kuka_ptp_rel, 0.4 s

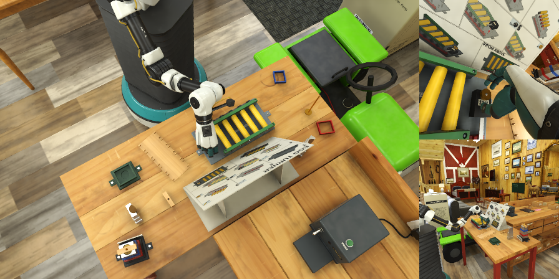R joints 47 19 80 -7 -93 34, 605 -439 55, 0 0 -100, 70 -72 0, 39, tips 12 19 124, 25 73 125, 6 73 125, -10 41 60, -22 41 54. Torso joints 272. Base. Camera 817 -847 1315, -17 32 -93, 84 54 3

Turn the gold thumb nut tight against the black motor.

PTP_REL {A1 0.36, A2 0.10, A3 0.39, A4 0.06, A5 -0.70, A6 -0.22}
GRIP(39.1)
SET_thumb({thumb_x 2.1, thumb_y 2.1, thumb_z 0.0})
SET_index({index_x -1.1, index_y -0.9, index_z 0.1})
SET_ring({ring_x 0.1, ring_y -0.2, ring_z 2.8})
SET_little({little_x -0.4, little_y -0.2, little_z 2.7})
